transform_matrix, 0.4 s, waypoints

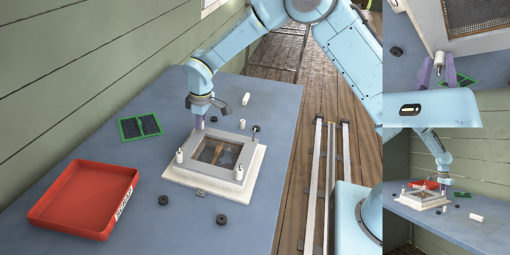R 596 -147 67, -1 0 -100, 0 100 0, 28. Base. Camera 337 546 585, 31 -75 -58, -92 -38 0
matrix: -1.000 0.002 -0.005 0.596 0.002 1.000 0.003 -0.147 0.005 0.003 -1.000 0.067; gripper: 0.028
base: 0.000 0.000 0.000

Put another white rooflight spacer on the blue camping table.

matrix: -1.000 0.005 -0.004 0.596 0.005 1.000 0.004 -0.150 0.004 0.004 -1.000 0.067; gripper: 0.000
